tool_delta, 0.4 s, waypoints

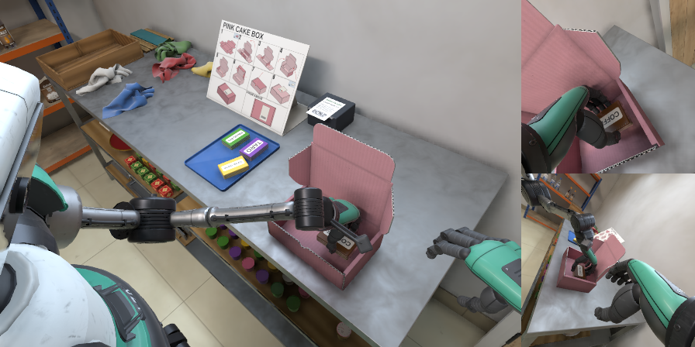R 244 495 242, -16 90 40, -34 -43 84, 62, tips 15 8 124, 21 85 125, 4 86 126, -12 86 121, -28 88 110. L 120 645 415, -2 100 0, -71 -1 -71, 50, tips 15 -13 124, 21 -78 125, 4 -78 125, -13 -78 121, -28 -75 109. Base. Camera 1510, -7 71 70, 99 10 0

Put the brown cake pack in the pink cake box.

R500500500501500500501t500500500i500500500m500500500r500500500l500499500 L501497544500500501485t500492499i500504500m500503500r500501500l500500500 B500500500
